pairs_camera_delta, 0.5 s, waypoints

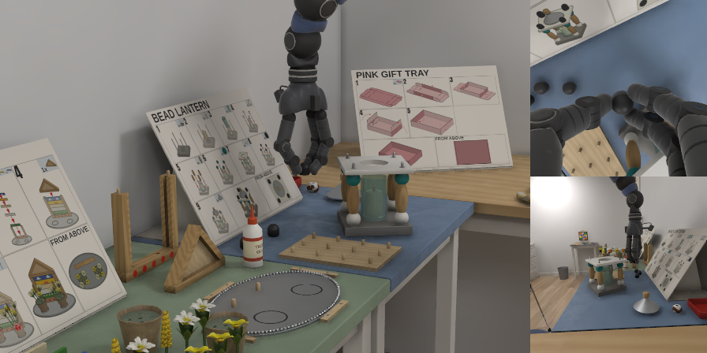R 81 -25 1886, 1 98 22, 81 -14 57, 13, tips 0 -17 176, 15 19 177, -15 18 178. Base. Camera 538, -2 -97 -23

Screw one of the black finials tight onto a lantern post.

position x=+66 y=-58 z=-2 rotation rx=-0.7 ry=-39.1 rz=-9.6 grip=-13 thumb thumb_x=+0 thumb_y=+13 thumb_z=-5 index index_x=+0 index_y=-10 index_z=-3 middle middle_x=+0 middle_y=-11 middle_z=-4 | base forward=+0 left=+0 turn_left=+0.0
